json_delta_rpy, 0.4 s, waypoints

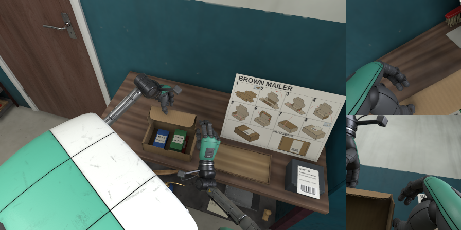R 550 -37 932, 87 47 -14, 27 -22 94, 33, tips 15 23 124, 24 71 125, 6 71 125, -10 41 64, -22 39 58. L 578 113 970, -8 -16 -98, -99 -6 9, 33, tips 15 -21 125, 24 -69 126, 6 -69 125, -9 -40 65, -21 -39 59. Base. Camera -12 -122 1737, 57 21 -79, 33 -94 -1

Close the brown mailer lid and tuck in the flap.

{"right": {"position": {"x": -10.2, "y": 4.8, "z": -9.6}, "rotation": {"roll": 0.3, "pitch": 0.2, "yaw": 0.4}, "thumb": {"thumb_x": 0.2, "thumb_y": 0.2, "thumb_z": 0.2}, "index": {"index_x": 0.1, "index_y": 0.2, "index_z": 0.0}, "middle": {"middle_x": -0.1, "middle_y": 0.1, "middle_z": 0.0}, "ring": {"ring_x": 0.0, "ring_y": -1.0, "ring_z": 1.6}, "little": {"little_x": 0.3, "little_y": 0.0, "little_z": 0.3}}, "left": {"position": {"x": -35.8, "y": -2.5, "z": -19.5}, "rotation": {"roll": 7.0, "pitch": -9.0, "yaw": -0.6}, "grip": 0.32, "thumb": {"thumb_x": -0.5, "thumb_y": -2.1, "thumb_z": -0.1}, "index": {"index_x": 0.0, "index_y": -0.3, "index_z": 0.0}, "middle": {"middle_x": 0.0, "middle_y": 1.4, "middle_z": 0.0}, "ring": {"ring_x": -0.1, "ring_y": -0.3, "ring_z": 0.8}, "little": {"little_x": -0.1, "little_y": -0.1, "little_z": 0.7}}}
